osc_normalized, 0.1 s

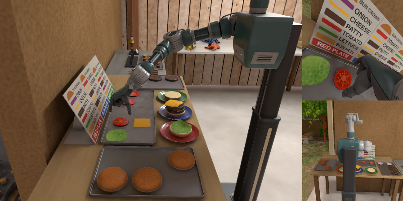R 660 33 73, -1 0 -100, 97 -24 0, 60, tips 15 -5 124, 15 98 126, 6 44 74, -10 40 66, -22 39 60. Base. Camera 517 1080 639, -1 -90 -43, -100 0 2

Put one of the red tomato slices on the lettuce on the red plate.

[0.004, 0.004, -0.063, 0.000, 0.000, 0.000, -0.26, 0.000, 0.000, 0.000, 0.000, 0.000, 0.000, 0.000, 0.000, 0.000, 0.000, 0.000, 0.000, 0.000, 0.000, 0.000, 0.000, 0.000, 0.000]
